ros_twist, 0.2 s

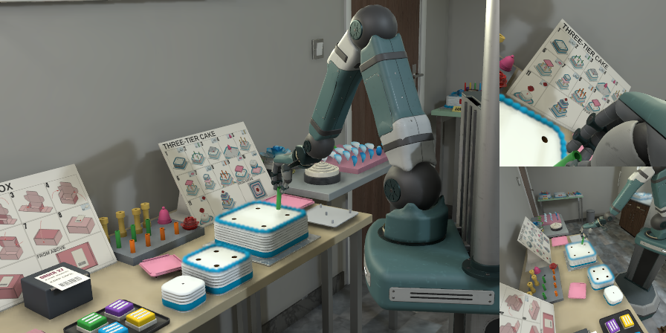R 390 -397 927, 22 -27 -94, 57 -74 35, 5, tips 14 36 124, 24 57 126, 6 55 125. Base. Camera 167 1212 1413, 18 -95 -25, -98 -18 -5

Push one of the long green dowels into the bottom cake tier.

twist: {linear: {x: -0.091, y: 0.001, z: -0.023}, angular: {x: -0.05, y: -0.02, z: -0.13}}
gripper: {position: 0.000}
thumb: {thumb_x: 0.000, thumb_y: 0.000, thumb_z: 0.000}
index: {index_x: 0.000, index_y: 0.000, index_z: 0.000}
middle: {middle_x: 0.000, middle_y: 0.000, middle_z: 0.000}
cmd_vel: {linear: {x: 0.000, y: 0.000}, angular: {z: 0.00}}
